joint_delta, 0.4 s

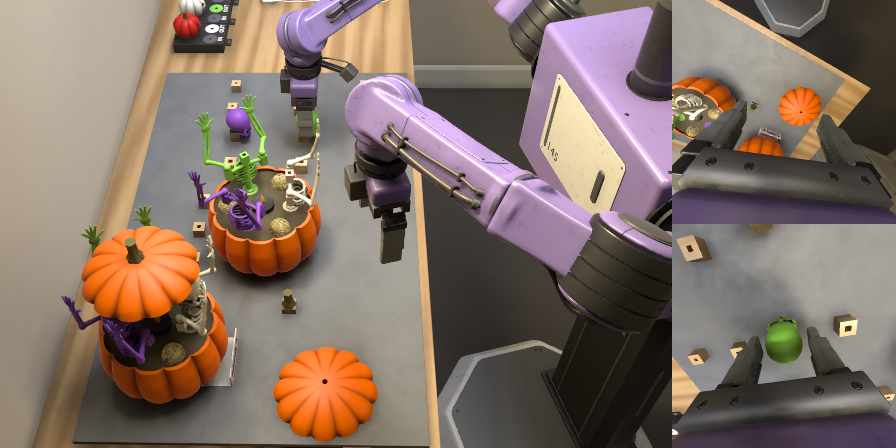R joints 127 88 37 104 -68 -87 57, 426 -475 63, 1 -1 -100, 27 96 0, 60. L joints 129 21 70 101 96 97 -138, 424 16 292, 0 0 -100, 0 100 0, 94. Torso joints 772. Base. Camera 638 666 1100, -15 -63 -76, -97 25 -2

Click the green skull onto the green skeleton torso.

R503502502501502494502470 B500500500
